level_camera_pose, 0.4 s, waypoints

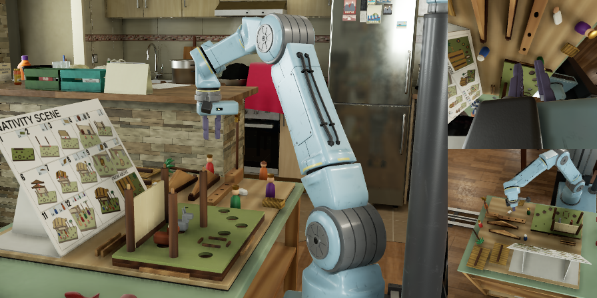R -40 258 1374, 0 100 0, 98 0 21, 19. Base. Camera 446, 0 21 98, 100 0 0
R490564594500600500598500521019 B500500500

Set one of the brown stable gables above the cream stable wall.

R485587616500600500596500471019
